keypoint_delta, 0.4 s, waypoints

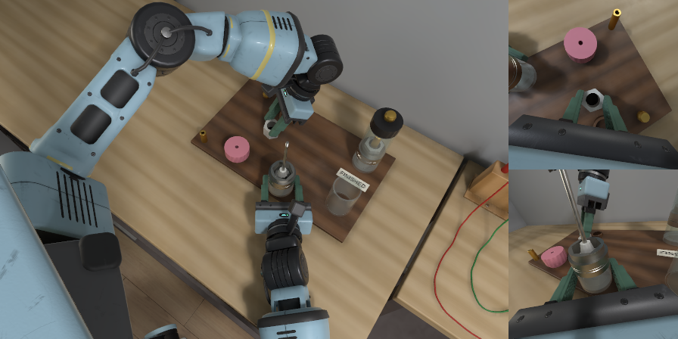R 62 737 353, 1 26 96, 100 0 -1, 57. L 47 730 499, -41 91 -10, -21 1 98, 35. Base. Camera 774, 0 89 46, 100 -1 0

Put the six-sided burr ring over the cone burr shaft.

R500500500511500500489500500 L500480500502500489498500511
